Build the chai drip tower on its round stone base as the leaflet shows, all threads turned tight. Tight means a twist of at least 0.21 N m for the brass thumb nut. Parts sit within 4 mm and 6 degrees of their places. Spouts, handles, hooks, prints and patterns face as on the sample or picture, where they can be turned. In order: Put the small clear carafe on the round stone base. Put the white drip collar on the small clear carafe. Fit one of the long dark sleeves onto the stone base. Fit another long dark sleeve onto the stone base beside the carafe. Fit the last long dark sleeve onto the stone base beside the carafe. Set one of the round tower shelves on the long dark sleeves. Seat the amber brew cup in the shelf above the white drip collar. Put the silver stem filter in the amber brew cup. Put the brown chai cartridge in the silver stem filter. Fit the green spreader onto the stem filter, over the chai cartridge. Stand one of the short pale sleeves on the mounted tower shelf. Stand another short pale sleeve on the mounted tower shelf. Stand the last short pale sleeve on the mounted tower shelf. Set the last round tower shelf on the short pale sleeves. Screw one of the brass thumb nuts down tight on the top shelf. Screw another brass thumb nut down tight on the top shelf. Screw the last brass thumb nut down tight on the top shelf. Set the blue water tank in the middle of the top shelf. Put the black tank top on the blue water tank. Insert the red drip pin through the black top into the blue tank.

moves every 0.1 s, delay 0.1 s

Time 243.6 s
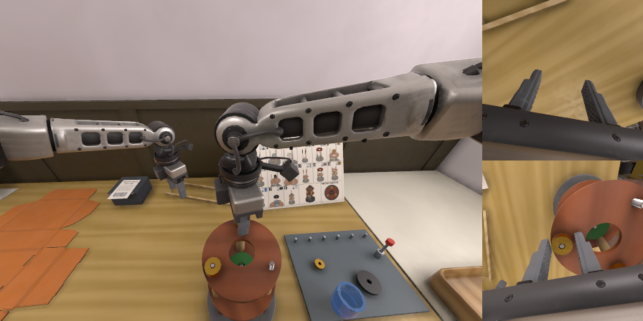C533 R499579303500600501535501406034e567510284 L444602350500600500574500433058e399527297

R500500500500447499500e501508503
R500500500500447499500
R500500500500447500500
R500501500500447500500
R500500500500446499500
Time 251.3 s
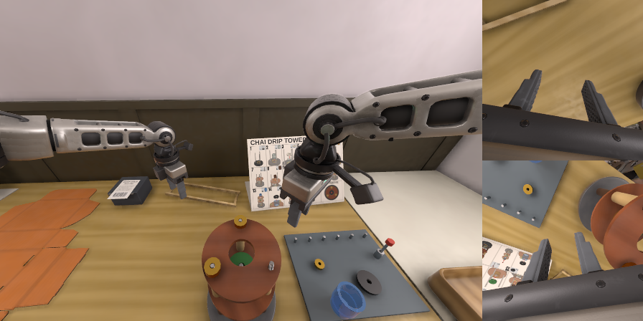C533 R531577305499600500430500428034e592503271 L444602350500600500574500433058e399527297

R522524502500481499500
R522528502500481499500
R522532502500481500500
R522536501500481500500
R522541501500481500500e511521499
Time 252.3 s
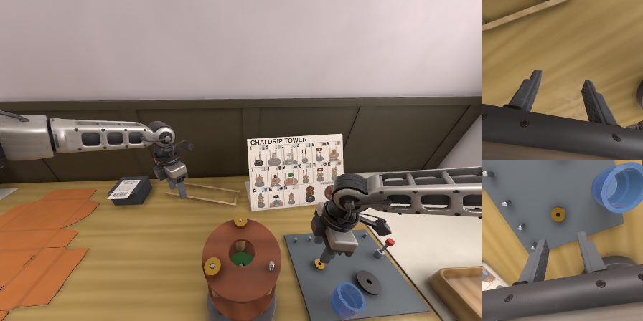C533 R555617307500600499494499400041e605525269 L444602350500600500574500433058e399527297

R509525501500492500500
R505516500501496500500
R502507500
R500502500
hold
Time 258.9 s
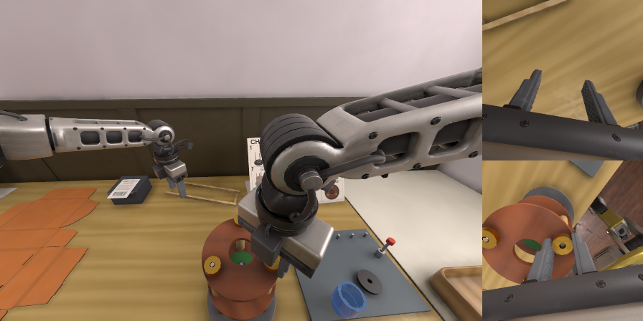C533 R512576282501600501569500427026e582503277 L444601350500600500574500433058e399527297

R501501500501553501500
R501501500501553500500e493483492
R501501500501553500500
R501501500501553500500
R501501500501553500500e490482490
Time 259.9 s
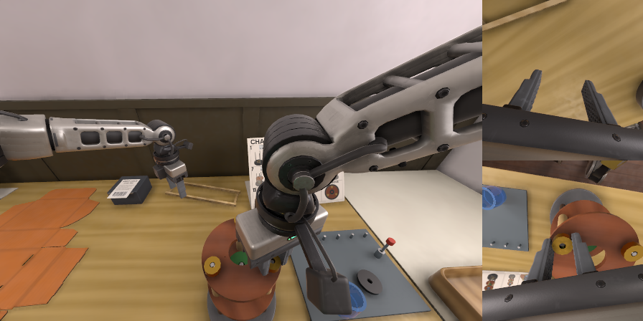C533 R512577281500600501402500478026e571483265 L444601350500600500574500433058e399527297

R501501499500552500500
R501501499500553500500
R501501499500553500500
R501501499500552500500
R501501499500552500500
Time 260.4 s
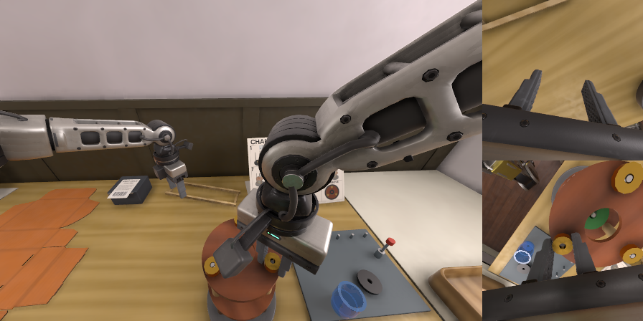C533 R512577282500600501422500563026e564476258 L444601350500600500574500433058e399527297

R501501499501553500500
R501501499501553500500
R501501499500553500500
R501501499500553500500
R501501499500549500500
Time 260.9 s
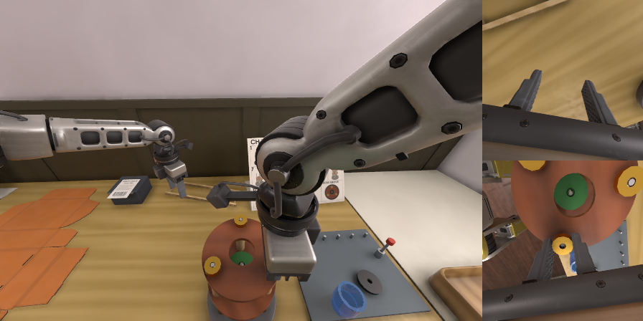C533 R512577282500600501512499599026e551470249 L444601350500600500574500433058e399527297

R501501499500530500500
R501501499500510499500
hold
hold
R501501499500476499510
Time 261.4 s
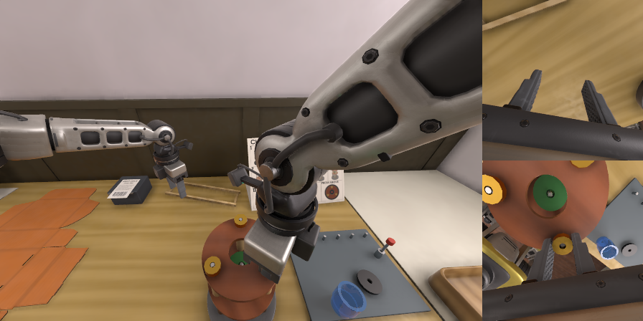C533 R512577282500600500556499583026e545469244 L444601350500600500574500433058e399527297

R501501499500453499508
R500501500500445500500
R499500500500445500500
R499500500500446499500
R500500500500446499500
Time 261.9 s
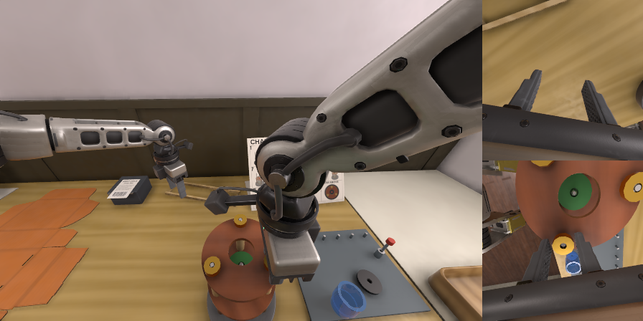C533 R512577281500600501482499598034e554471251 L444601350500600500574500433058e399527297

R500500501499446499500
R500500500499446499500
R500500500500445500500
R500500500500445500500
R500500500499446499500
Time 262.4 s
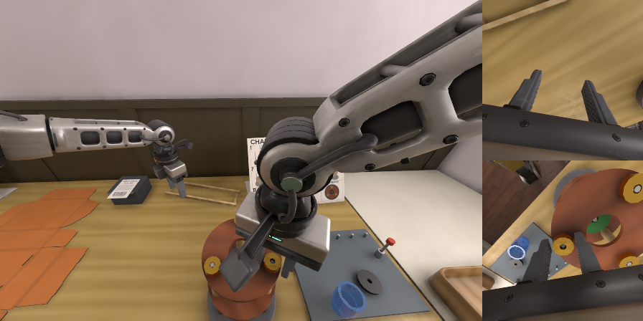C533 R512577281501600501406500534034e566479261 L444601350500600500574500433058e399527297

R500500500499446499500
R500500500499446500500
R500500500499446500500
R500501500500446500500
R500501500500445500500e509516509
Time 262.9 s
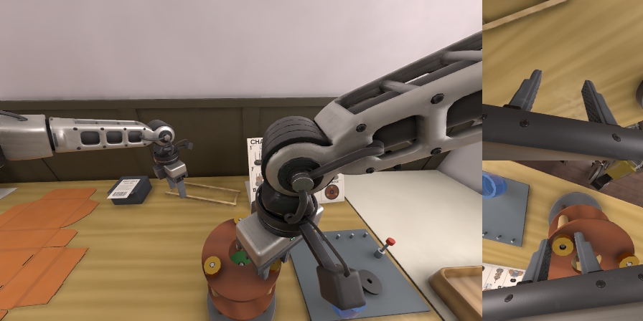C533 R512577281501600500423501437034e575489270 L444601350500600500574500433058e399527297

R500500500500445499500
R500500500500446499500
R500500500499446499500
R500500500499445499500e506515507
R500500500499445500500
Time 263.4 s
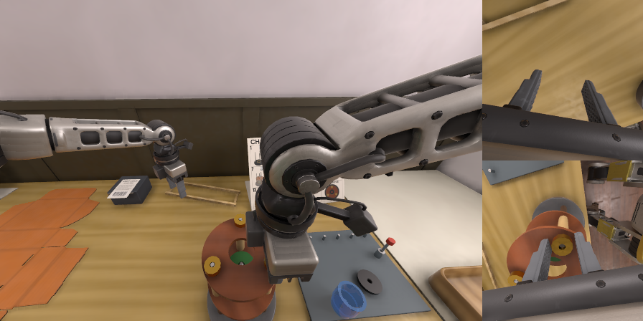C533 R512577281501600501515501401034e580499275 L444601350500600500574500433058e399527297

R500500500499446500500
R500500500500446500500e504513506
R500500500500445499500
R500500500500445499500
R500501500499446499500e502514505
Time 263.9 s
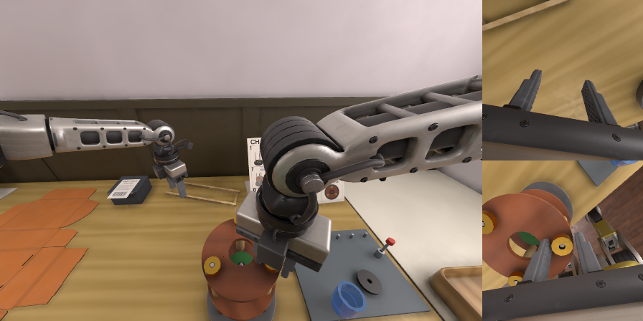C533 R512577281501600501593500464034e583507278 L444601350500600500574500433058e399527297

R500500500499445499500
R500500500499445500500e502511503
R500500500500446500500
R500500500500449499500
R500500500500468499500
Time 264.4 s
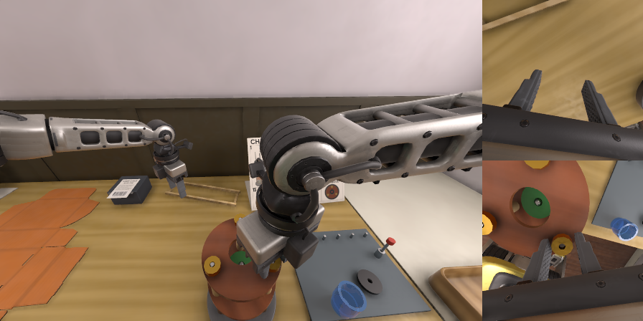C533 R512577281500600501579499562034e584514281 L444601350500600500574500433058e399527297

R500500500500489500500
R500500500
hold
R500500500500504500483
R500500500500523500500
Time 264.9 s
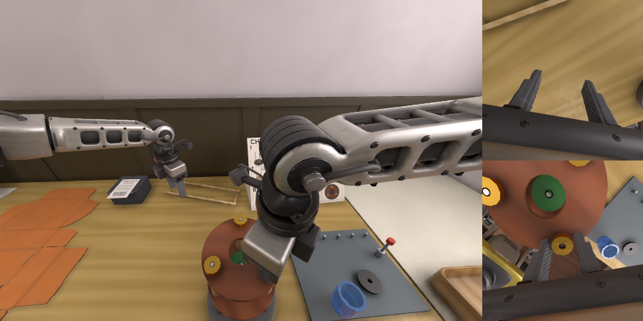C533 R512577281501600501558499582034e584516281 L444601350500600500574500433058e399527297

R500500500500544500500e498488497
R500500500500553501500
R500500500501555501500
R500500500501555500500e498486495
R500500500500555500500
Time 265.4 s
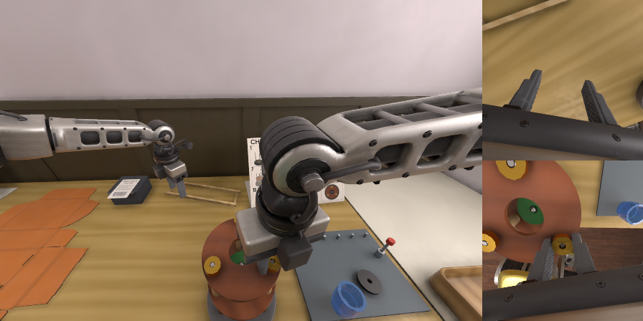C533 R512577281501600501598499519026e583511280 L444601350500600500574500433058e399527297

R500500500500555501500
R501500500501554501500e497485494
R501500500501554500500
R501500500501555500500
R501500500501555501500e495484492
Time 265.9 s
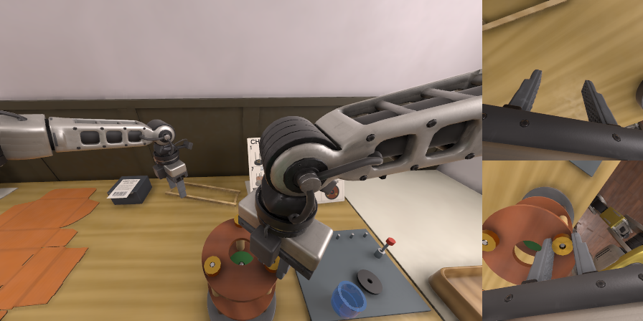C533 R512577281501600500566500425026e582504277 L444601350500600500574500433058e399527297

R501500500501555501500
R501500500501555500500
R501500500501555500500e491482491
R501500500501554500500
R501500500501554500500
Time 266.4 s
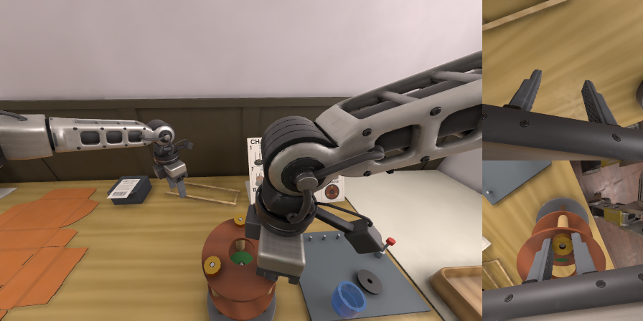C533 R512577281500600500468500405026e579495273 L444601350500600500574500433058e399527297

R501500499501555500500e488481488
R501500499501555500500
R501500499500555500500
R501500499500554500500e483481486
R501500499500554500500
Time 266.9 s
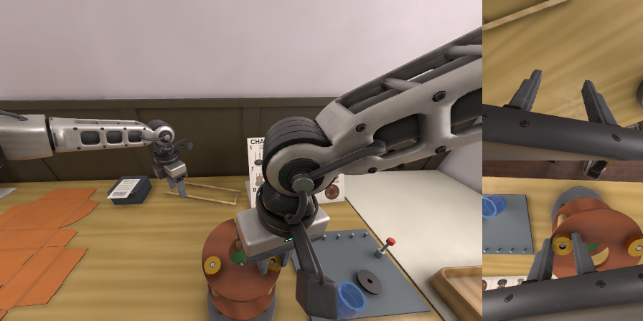C533 R512577282500600501402500479026e573485267 L444601350500600500574500433058e399527297

R501500499500555500500
R501500499500555500500
R501500499501554500500
R500500499501554500500
R500500499501555500500
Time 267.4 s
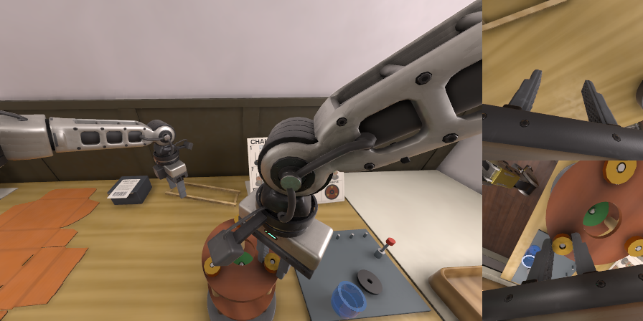C533 R512577282501600501440500580026e560474256 L444601350500600500574500433058e399527297

R500500499501555500500
R500500499501554500500
R500500499501554500500
R500500499501551500500
R500500500501532500500
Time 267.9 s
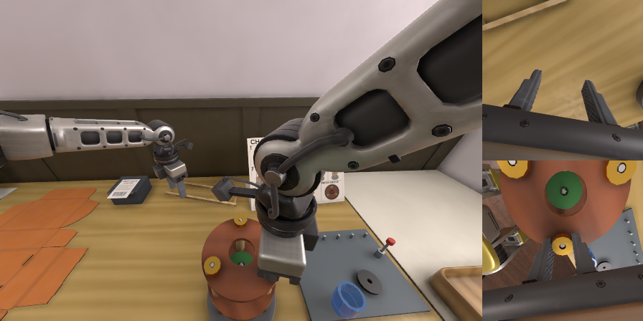C533 R512577281501600500530499595026e549470248 L444601350500600500574500433058e399527297

hold
hold
R500500499500476500510
R500500499500453500508
R500500500500445500500
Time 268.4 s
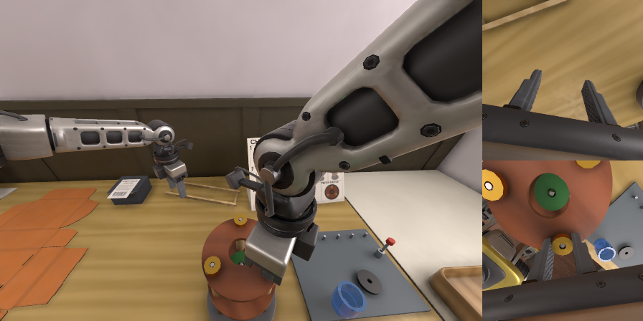C533 R512577282501600501543499590028e547469247 L444601350500600500574500433058e399527297

R500500501500445499500
R500500500500446499500
R500500500499446500500
R500500500499446500500
R500500501500446500500
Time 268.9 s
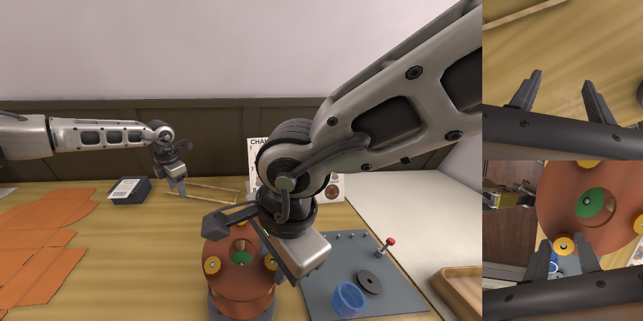C533 R512577281501600500444500583034e560474256 L444601350500600500574500433058e399527297

R500500500500446499500
R500500500500446499500
R500500500500445500500
R500500500499445500500
R500500500499446499500
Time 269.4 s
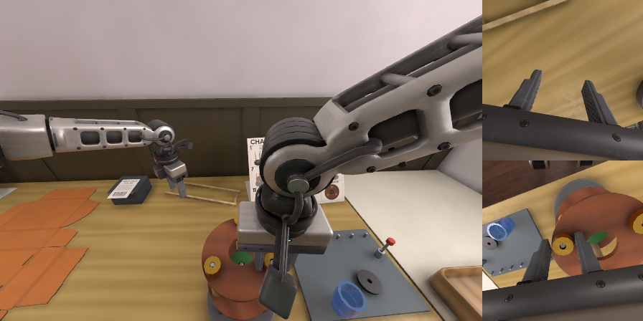C533 R512577281501600501400501493034e571484266 L444601350500600500574500433058e399527297

R500500500500446499500
R500500500500446500500
R500501500499446500500e509517509
R500500500499445500500
R499500500499445499500
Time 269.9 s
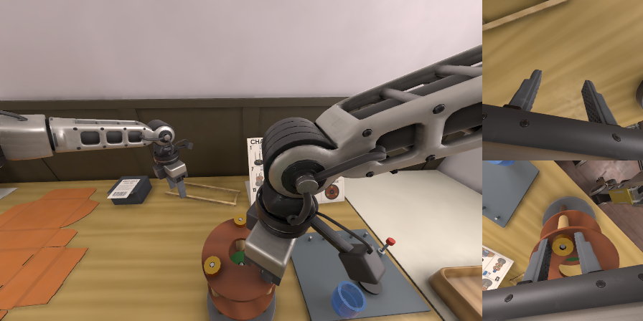C533 R513577281501600501455501411034e578494272 L444601350500600500574500433058e399527297

R500500500500446499500
R500500500500446500500e505514507
R500500499499445500500
R500500500499445499500
R500501500499446499500e503513505
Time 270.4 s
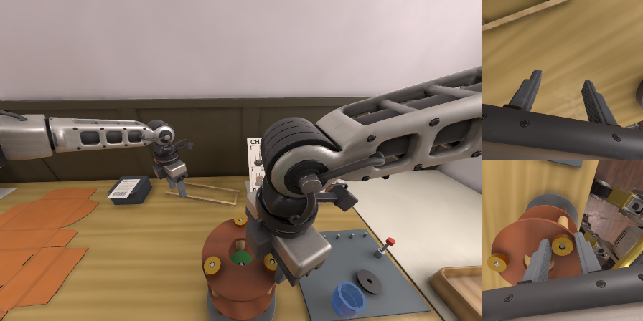C533 R512577281501600501554500416034e582503277 L444601350500600500574500433058e399527297

R500501500500446500500
R500500500500445500500
R500500500500445499500e502512505
R500500500499445499500
R500500500499445499500
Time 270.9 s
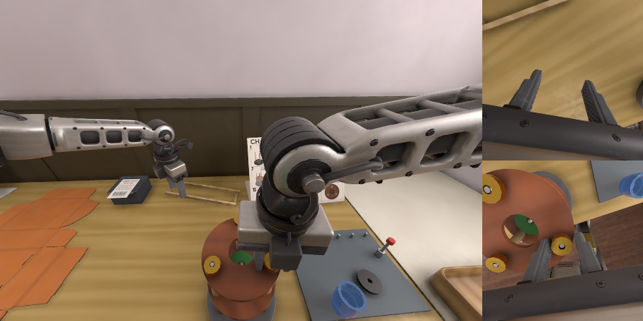C533 R512577281501600501599499515034e583512280 L444601350500600500574500433058e399527297

R500500501500446499500e502509503
R500500500500450500500
R499500499499468500500
R500500500
hold
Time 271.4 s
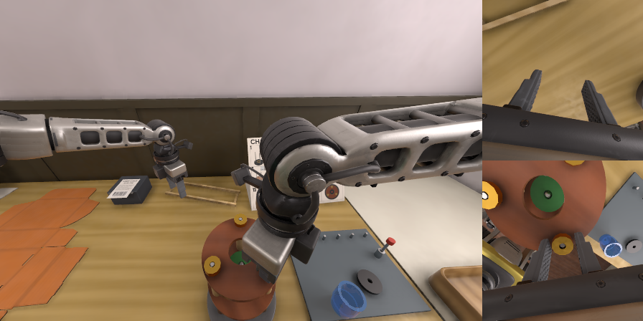C533 R512577281500600500559499581034e584516281 L444601350500600500574500433058e399527297

R500500500501500500500
hold
R500500500500500500500
R500500500500504500483
R500500500500523500500
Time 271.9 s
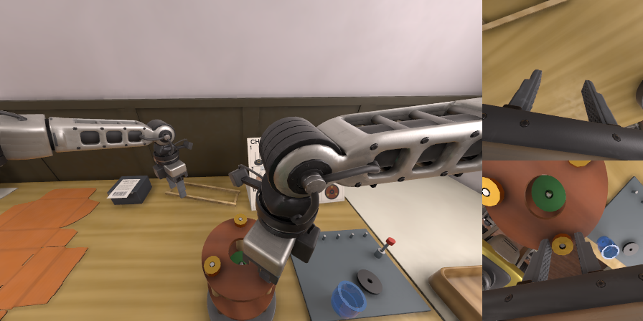C533 R512577281501600501558499582034e584516281 L444601350500600500574500433058e399527297

R500500500500544500500e500489497
R500500500500553500500
R500500500500555501500
R500500500501555501500e499487495
R500500500501555500500
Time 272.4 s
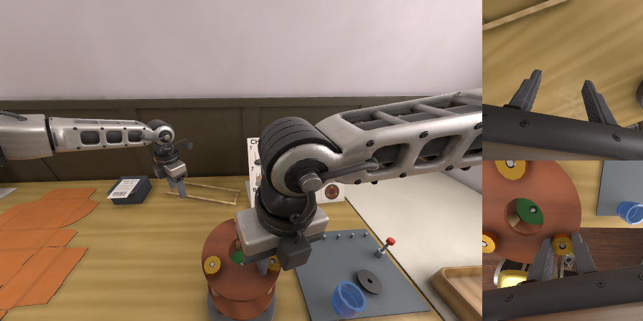C533 R512577281501600500598499519027e583512280 L444601350500600500574500433058e399527297

R500500500501555501500
R501500500501554501500e498486494
R501500500501554501500
R501500500501555501500
R501500500501555501500e495484493
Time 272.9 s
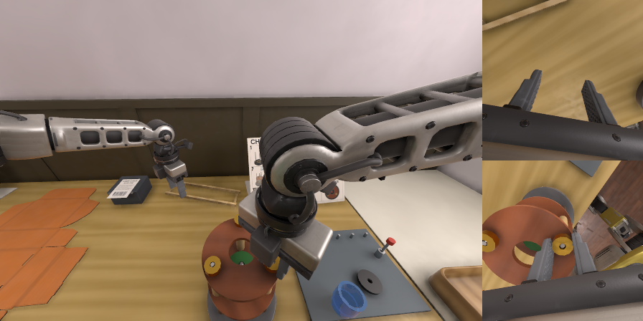C533 R512577281501600501566500425027e582504277 L444601350500600500574500433058e399527297

R501500500501555500500
R501500500501555500500
R501500500501554500500e493483491
R501500500501554500500
R501500500501555500500
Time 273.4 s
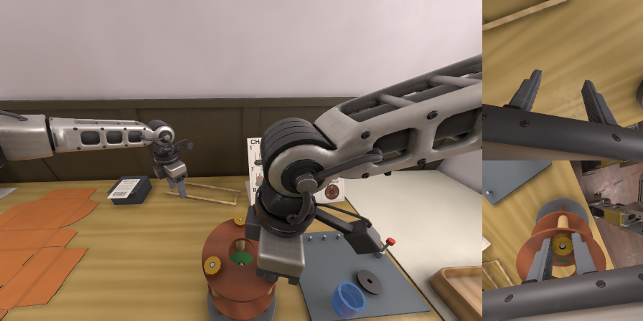C533 R512577281501600500469500405027e579496274 L444601350500600500574500433058e399527297

R501500500501555500500e489480488
R501500499501555500500
R501500499501555500500
R501500499501554500500
R501500499500554500500
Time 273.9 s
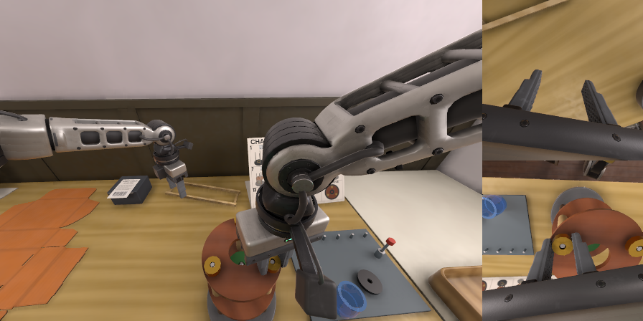C533 R512577281500600501402500479027e573486267 L444601350500600500574500433058e399527297

R501500499500555500500e481481484
R501500499500555500500
R501500499501555500500
R501500499501554500500
R501500499500554500500
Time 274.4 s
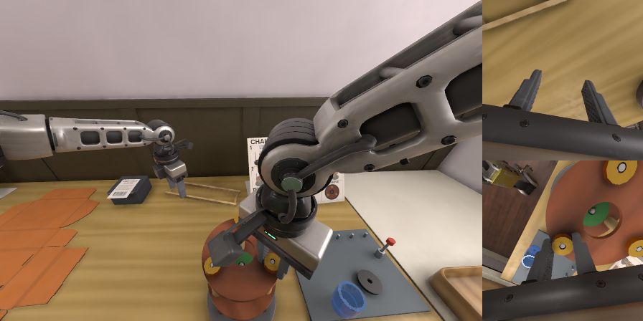C533 R512577281501600501433500574027e563477259 L444601350500600500574500433058e399527297

R501500499500555500500
R501500499501555500500
R501500499501554500500
R501500499501551500500
R501500499501532500500
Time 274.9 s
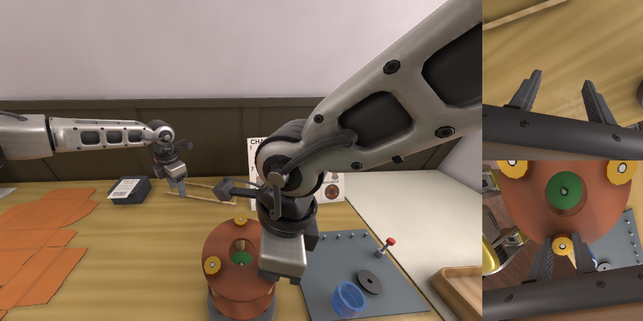C533 R512578281500600500530500596027e551470249 L444601350500600500574500433058e399527297

hold
R501500500500501499500
hold
hold
R501500499500476499510
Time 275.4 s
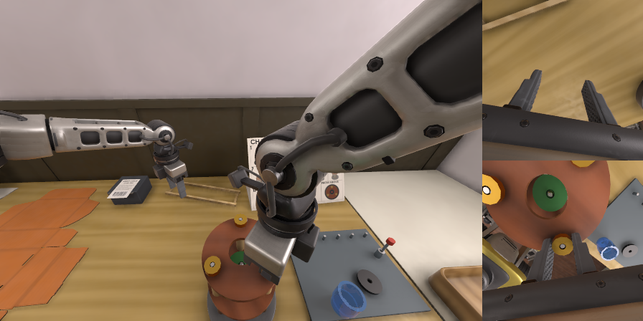C533 R512578282500600501556499583027e547469247 L444601350500600500574500433058e399527297

R501500499500453499507
R500500500500445499500
R499500500500445499500
R499500500499446499500e526513520
R500500500499446499500
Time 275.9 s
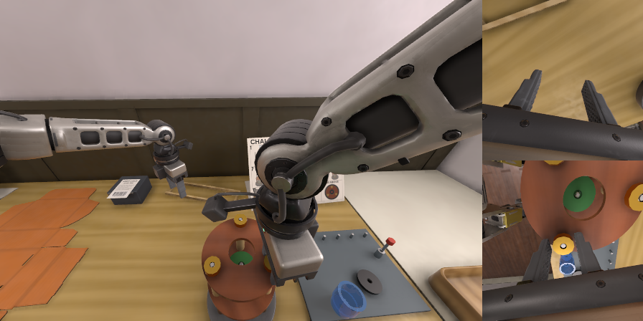C533 R512577281501600501472499596034e556472253 L444601350500600500574500433058e399527297

R501500501500446500500
R500500500500446500500
R500500500499445499500
R500500500499445499500
R500500500500446500500
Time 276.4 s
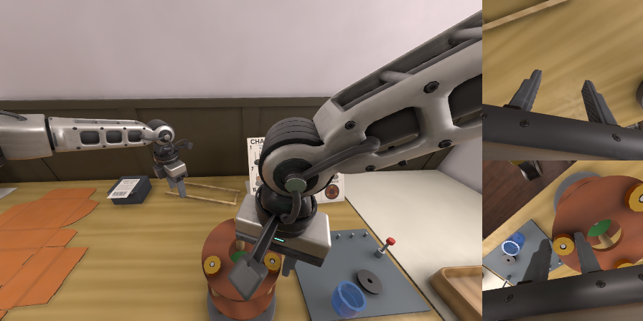C533 R512577281501600501401501514034e570483265 L444601350500600500574500433058e399527297

R500501500500446500500
R500501500499446500500e511517512
R500500500499446499500
R500500500500445499500
R500500500500445500500
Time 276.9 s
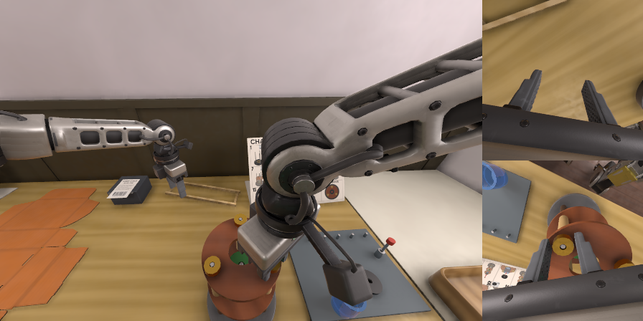C533 R512577281501600501430501429034e576491271 L444601350500600500574500433058e399527297

R500500500499446500500
R500500500499446499500e506515508
R500500500500445499500
R500500500500445500500
R500500500499446500500e505514506
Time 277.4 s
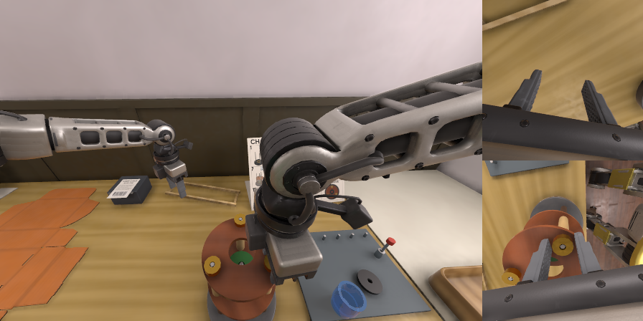C533 R513577281501600501526501404034e581500276 L444601350500600500574500433058e399527297

R500500500499446499500
R499500500500445499500
R500500500499445500500e503514505
R500500500499445499500
R500500500500446499500
